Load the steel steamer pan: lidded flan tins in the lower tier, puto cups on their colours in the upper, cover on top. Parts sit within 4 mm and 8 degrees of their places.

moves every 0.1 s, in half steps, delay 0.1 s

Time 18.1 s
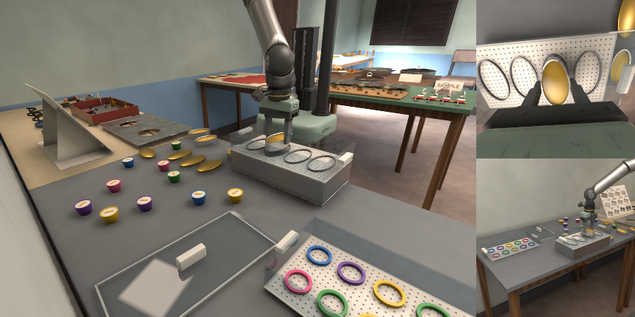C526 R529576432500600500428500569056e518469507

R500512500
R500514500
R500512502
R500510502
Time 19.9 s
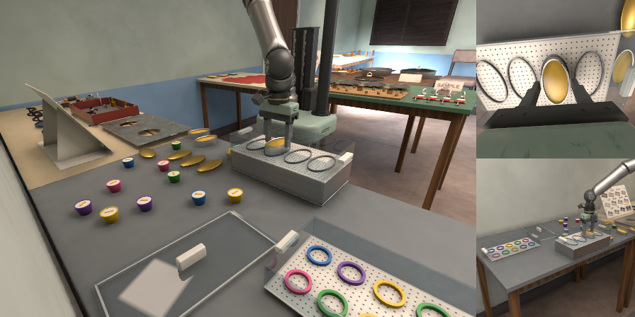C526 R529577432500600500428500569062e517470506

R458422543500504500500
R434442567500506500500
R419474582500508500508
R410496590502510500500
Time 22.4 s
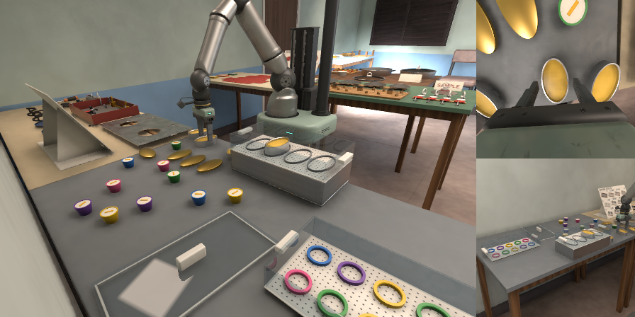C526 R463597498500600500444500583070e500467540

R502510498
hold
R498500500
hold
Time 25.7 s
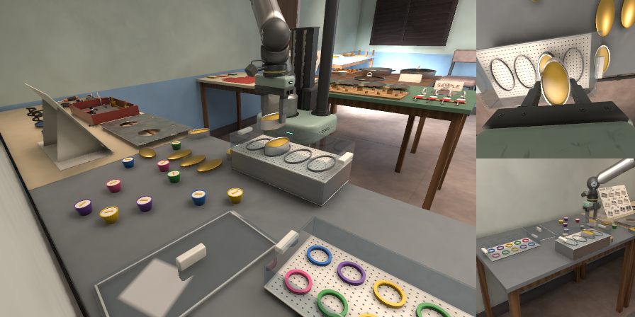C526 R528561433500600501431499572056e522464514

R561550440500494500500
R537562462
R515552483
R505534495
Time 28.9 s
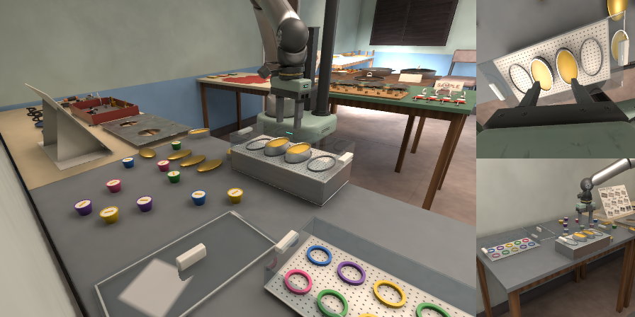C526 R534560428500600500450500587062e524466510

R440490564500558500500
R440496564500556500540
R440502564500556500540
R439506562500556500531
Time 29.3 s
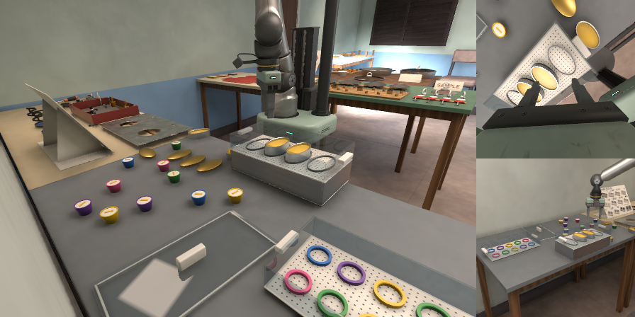C526 R520557442500600500492500600079e529459523

R439514562502556500500
R440528564502556500500
R441552561500554500500
R446574554500550500500
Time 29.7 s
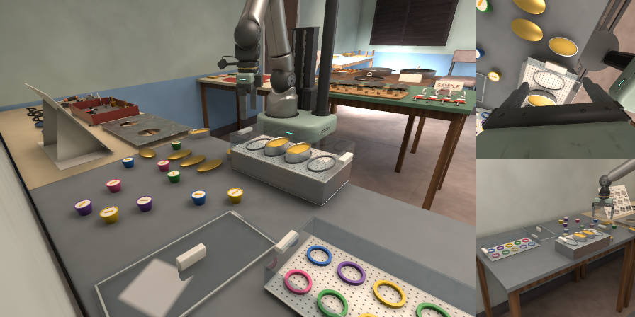C526 R506561455500600500535500594110e532457530

R458594541500538500500e454516483
R473604528500524502500e445524471
R487596515500512502500
R495580505500506500500
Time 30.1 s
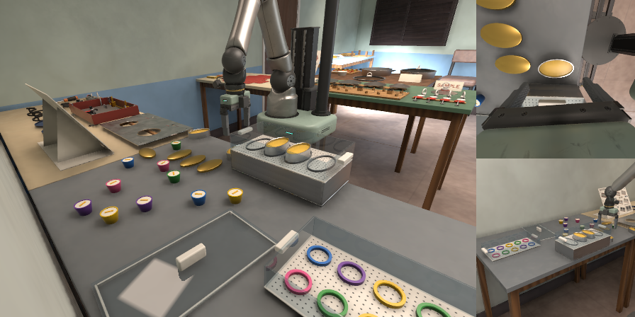C526 R497580465500600500562500579110e523460526

R498556502
R498534502
R500514500
hold
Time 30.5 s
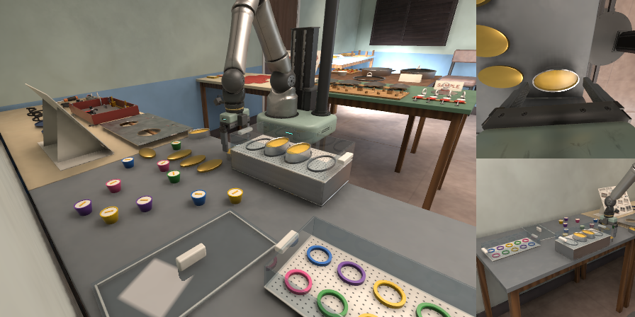C526 R496594466500600500564500577110e516465519

hold
hold
R500512500500498500500
R500524498500496500500
R500526498
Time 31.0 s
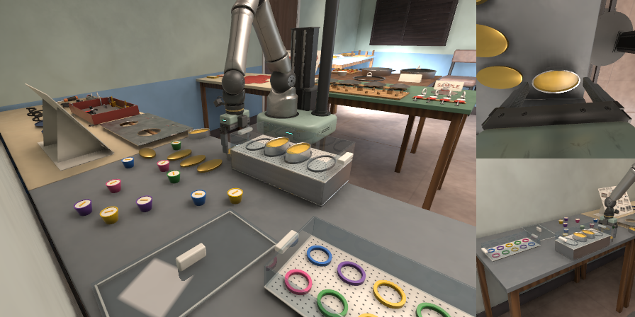C526 R496595466500600500563500577110e515465518

R500518500
R502510502
hold
R500500500
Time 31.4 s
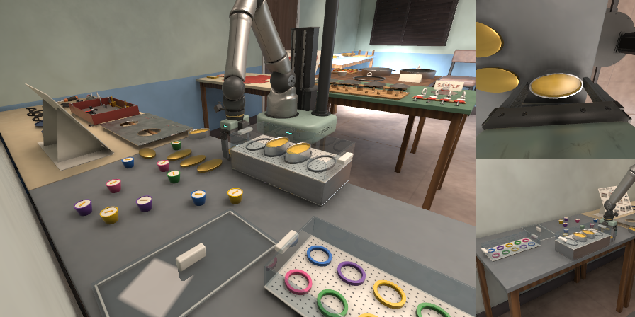C526 R496599466500600500562500578110e513467516

hold
R500500500500500500490
hold
hold
hold
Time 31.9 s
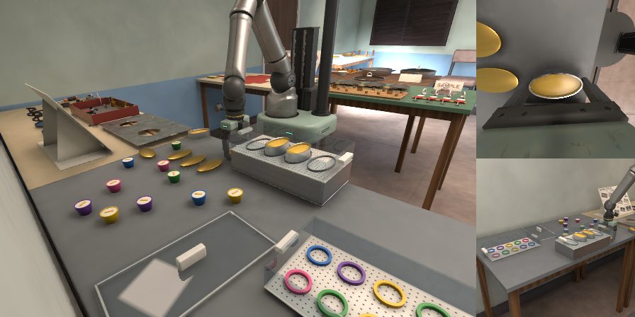C526 R496599466500600500562500578103e513467516

hold
R500500500500500500496
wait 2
R500484500
R500464500
R500436500
R500410498
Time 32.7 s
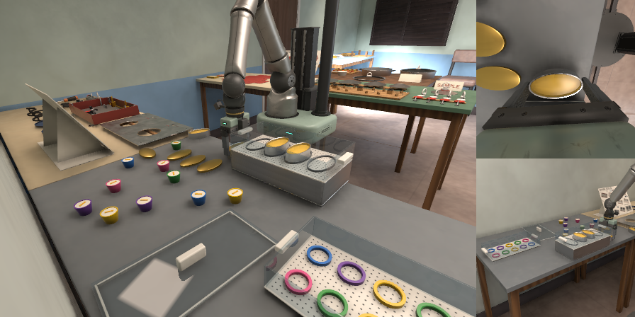C526 R496596466500600500562500578103e515466518

R502394498
R507390493
R516392480500502500500
R530402467500504500500
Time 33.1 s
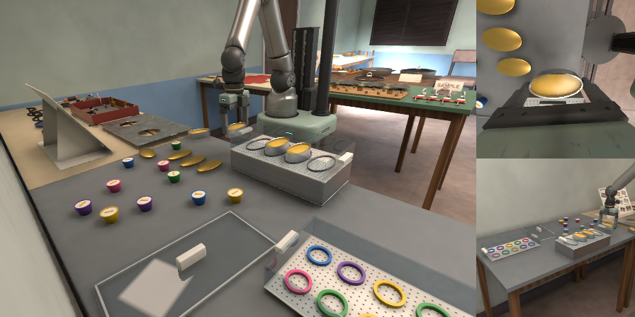C526 R496574465500600500562500578103e527458529

R550432447500506500500
R565470429500506500500e495506476
R565518427502506500500
R553554440500506500500
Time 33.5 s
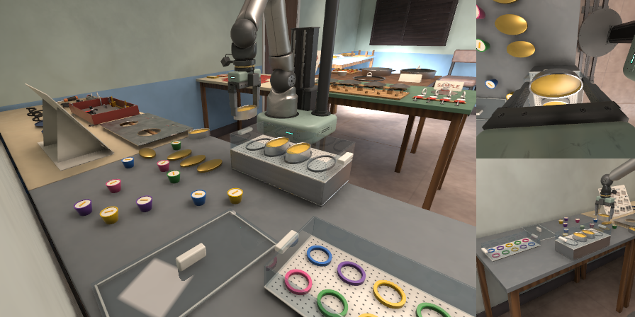C526 R507558454500600500565500576103e532457529

R535570462498504500500
R517568482
R505550495500502498500
R500530500
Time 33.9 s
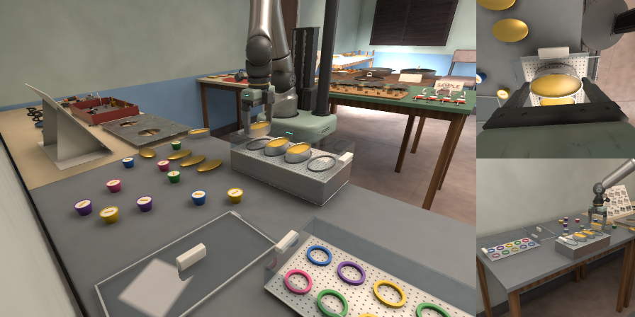C526 R515572445500600500568500574103e526461518

R498514502
hold
hold
R500498500
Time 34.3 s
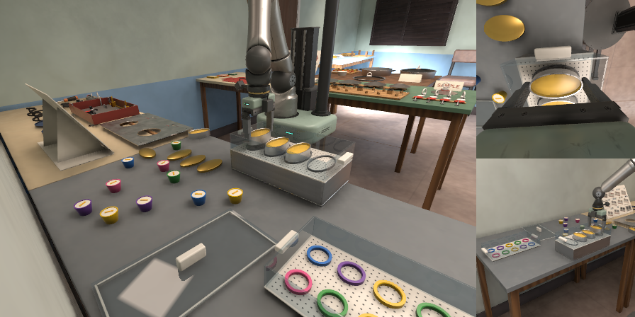C526 R515576445500600500568500573103e525463516

R500500500
R500506500
R500510500
R500512500
R500514500
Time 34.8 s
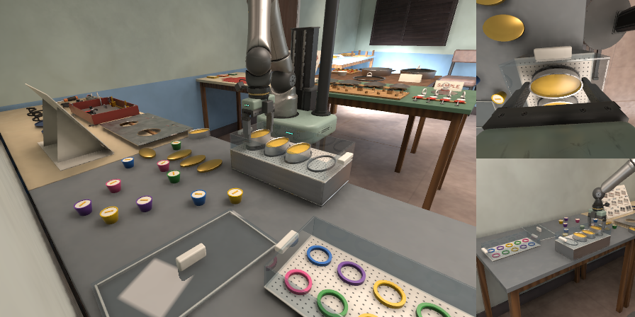C526 R515577445500600500568500573103e525463515

R500512500
R500508500
hold
hold
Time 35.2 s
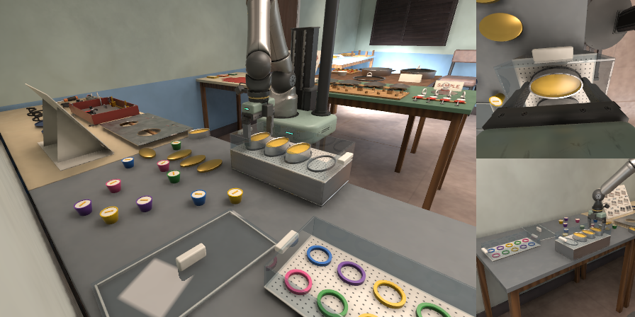C526 R515580445500600500568500573103e524464514

hold
R500500500500500500510
hold
hold
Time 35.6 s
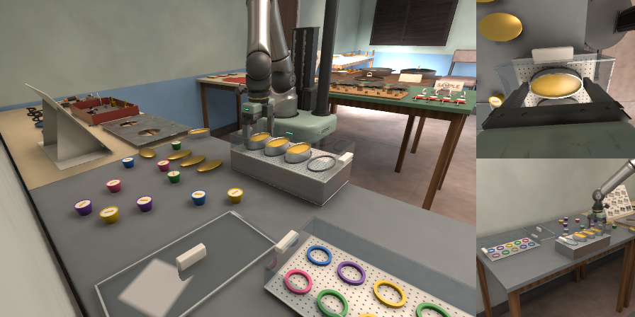C526 R515580445500600500568500573110e524464514

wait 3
R500484500
R497464505
R487438517500492500500
R472424534500484500500
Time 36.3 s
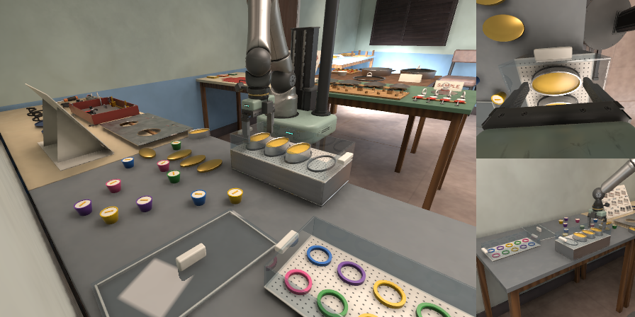C526 R515576445500600500568500573110e525463516

R451442561500474500500
R435474581500464500460
R427500591500458500500
R425514593500456500500
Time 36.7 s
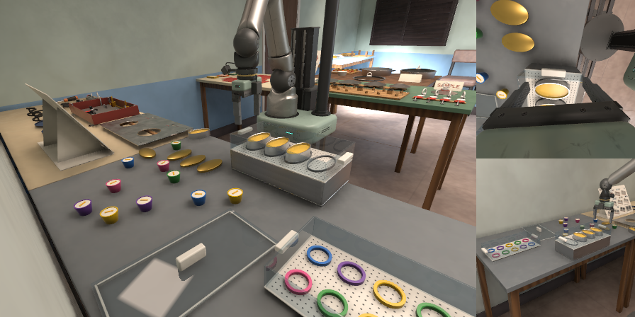C526 R507565455500600500556500583108e531457529

R425520591502458500500
R425520591502458502500
R427520593500456502500
R427520593500456500500e481500528
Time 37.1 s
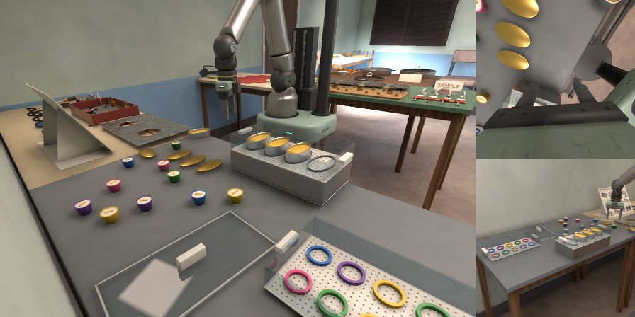C526 R490568475500600500527500596070e531456537

R427520591500458500500
R427524591500458500500
R429528590502458502500
R428534588500458502500
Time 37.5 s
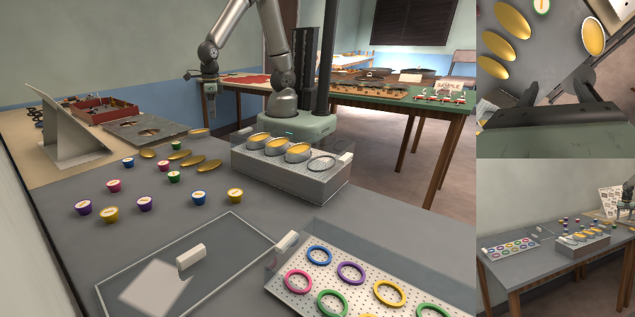C526 R472573498500600499490501599070e526456542

R432544584500460500500
R439554578500464500500
R455562556500474502500e436528526
R473562536500484502500
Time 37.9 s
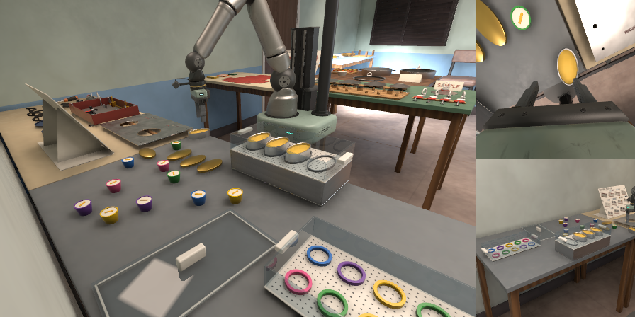C526 R456583517501600499461501592070e513460547

R487548515
R495532503
R500514500
R502504500502500500500
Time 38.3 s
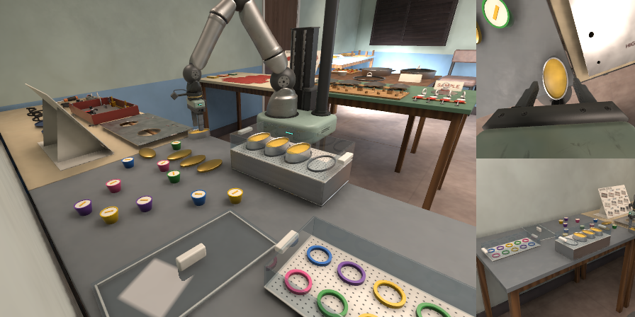C526 R452594521500600499454501589070e503465550

hold
hold
R500512500
R500524500500498500500
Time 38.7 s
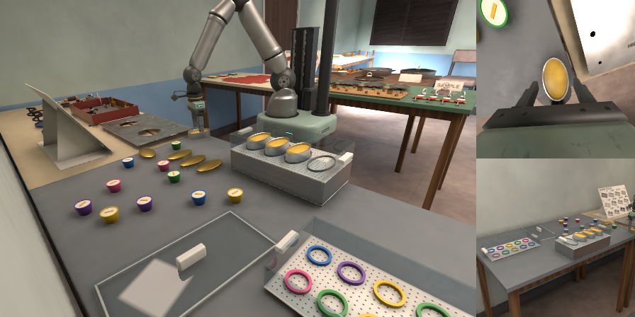C526 R453594521500600500454500589070e503466549

R500524500
R500518500
R500510500
hold
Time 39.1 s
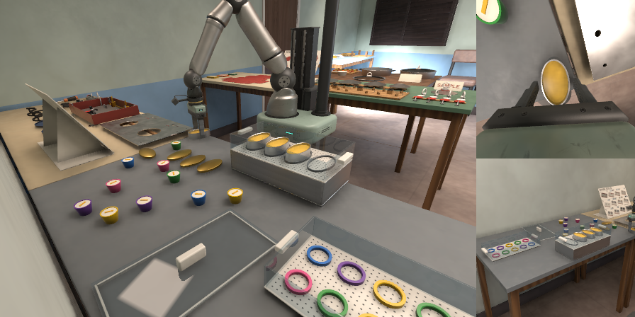C526 R453599521500600500453500588070e499468548

hold
hold
R500500500500500500482
hold
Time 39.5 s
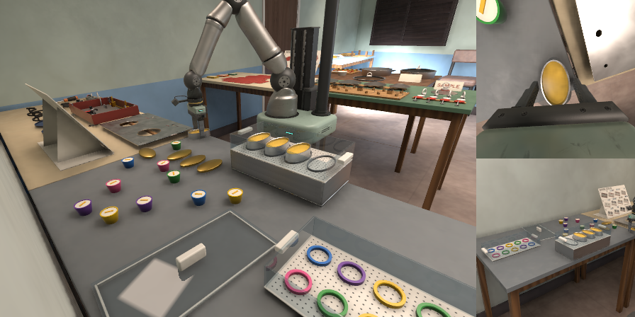C526 R453599521500600500453500588070e499468548

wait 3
R500500500500500500496
hold
hold
R500482500
R500460500
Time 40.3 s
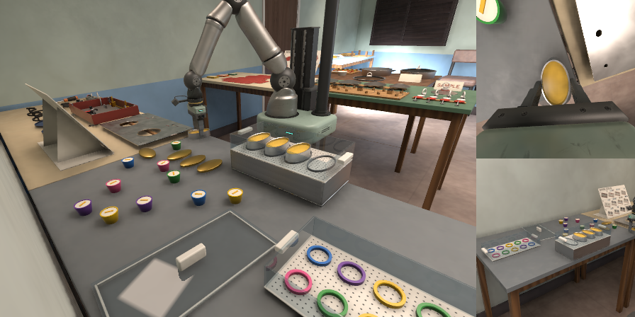C526 R453599521500600500453500588056e499468548

R507426493
R516402480
R535396460500496500500
R549408443500494500500
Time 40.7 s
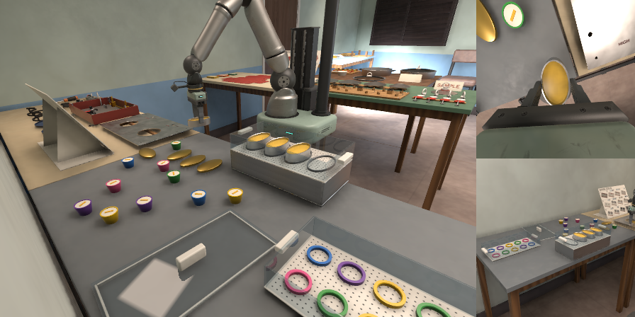C526 R455581518500600500453500588056e511461549

R565428427500494500500
R574446415500494500500
R579464410500494498500
R581478408500492498500
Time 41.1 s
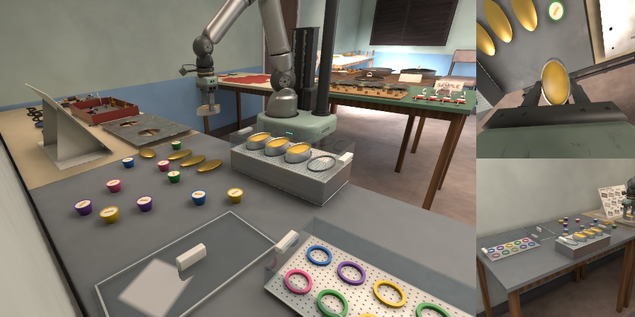C526 R470566502499600500449499586056e529455545

R581488406500492498500
R580490404498492500500
R581492406498492500500
R582492405500492498500e486504480
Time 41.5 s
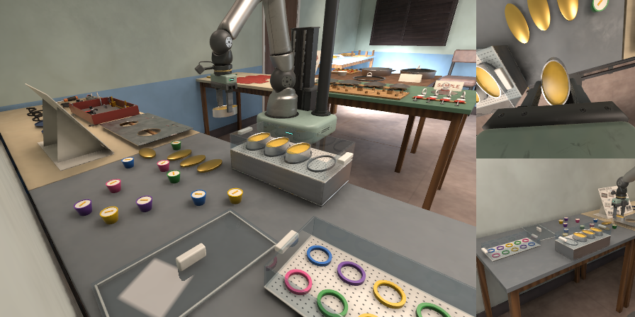C526 R489564481499600500444500583056e535454541

R582492405500492498500e475508477
R581492406500494500500
R582492405500494500500
R582492405498492498500
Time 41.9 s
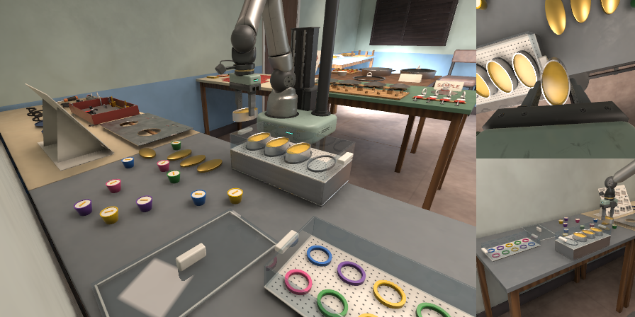C526 R507562460500600501439499579056e531456535

R583492407498492498500
R582492405500492500500
R582492403500492500500
R582494405500492500500
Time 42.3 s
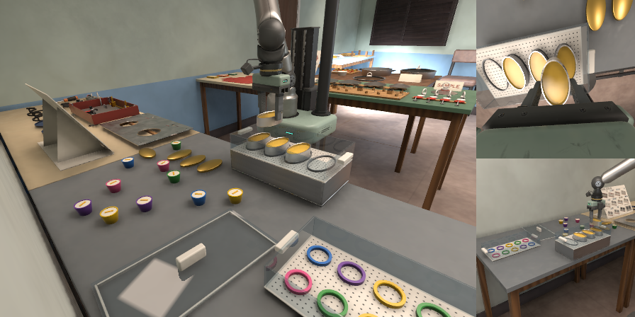C526 R526560439500600501434500576056e525460522

R581498408500492500500
R581506406498492498500e496546413
R579520408498494498500
R574536415498494500500
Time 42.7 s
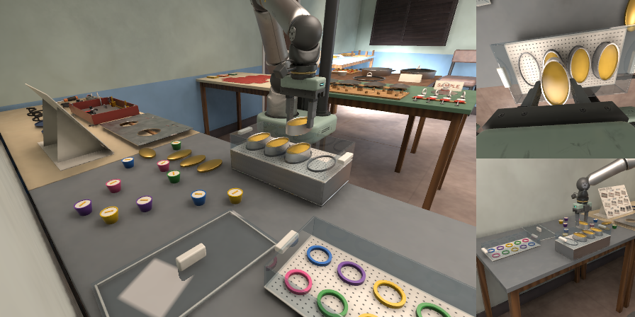C526 R545561418500600500430500572056e524469503

R558554435500494500500
R535564460
R512552481
R505534495
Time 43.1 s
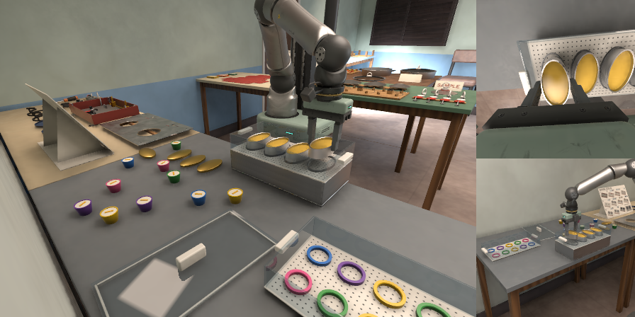C526 R556573406500600501428500569056e528481486

R500516500
hold
hold
hold
R500506502
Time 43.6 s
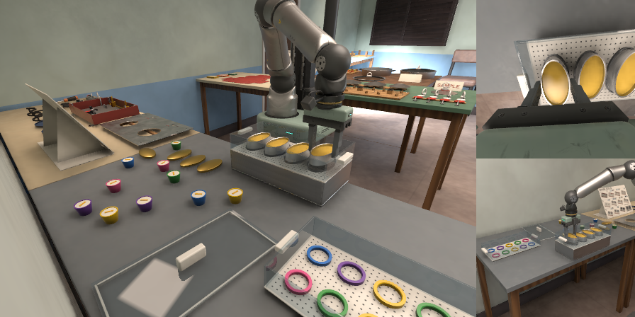C526 R556576406500600500428500570056e528483484

R500512502500498500500
R500514500
R500512500
R500510500
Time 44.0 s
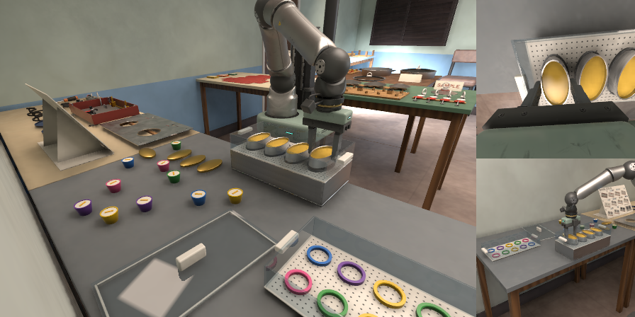C526 R556578406500600501428500569056e527483484

R500506500
hold
R500500500
hold
hold
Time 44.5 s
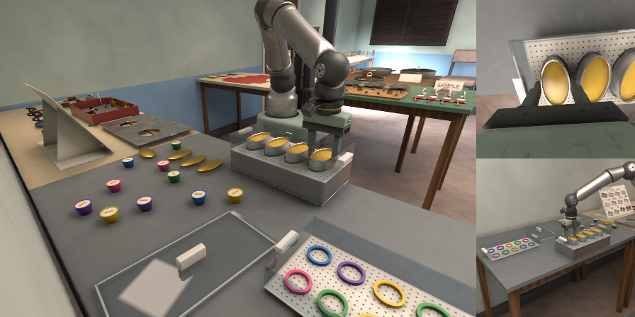C526 R556580406500600500428500569056e527484483

R500500500500500500510
R500500500500500500506
hold
hold
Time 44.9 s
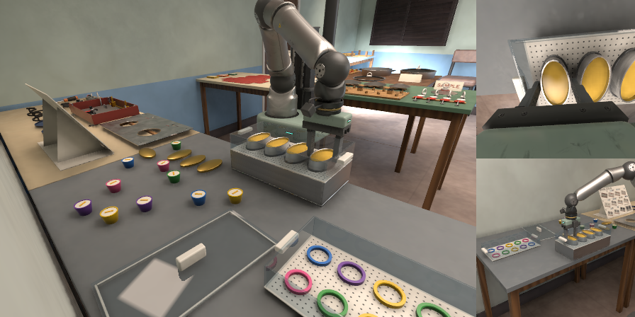C526 R556580406500600500428500569062e527484483

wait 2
R498482500e493496507
R495462503
R478438511
R455424521500500500509
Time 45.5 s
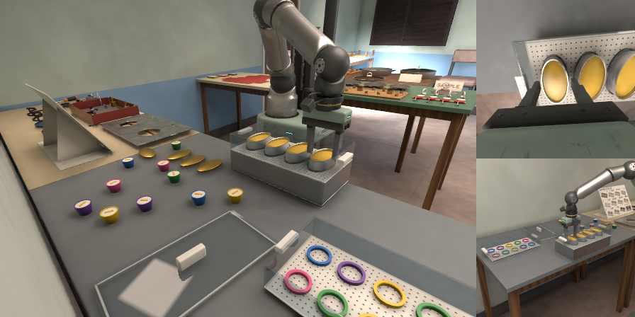C526 R556577406500600500428500569062e527483485

R423440534
R401468545500498500500
R392484549e457474560
R390488551e459478558
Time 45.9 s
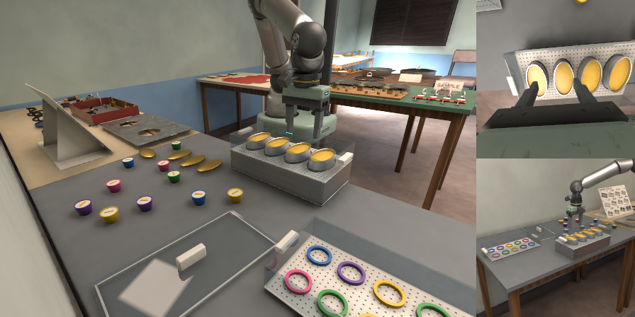C526 R540564413500600500427500568071e522475496

R388490552e467482556
R390490549500498500500e470484553
R390492549e471488549
R388496552e472492545
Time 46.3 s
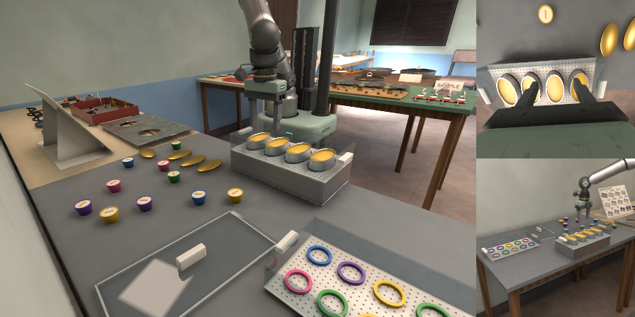C526 R515561424501600500426501568071e514470509

R390506551500498502500e469500539
R392520549
R399542545
R410564541
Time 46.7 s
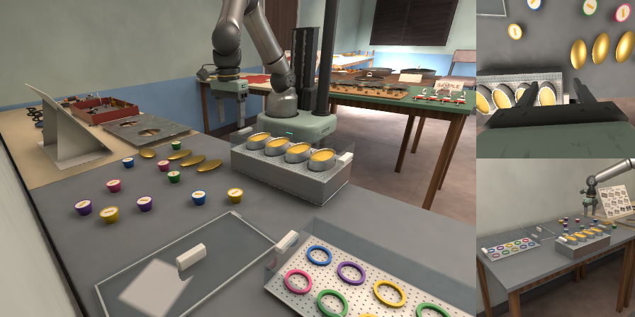C526 R493562434500600499426501567071e506470518

R431588533
R452602522
R472598512
R489584504e467536480
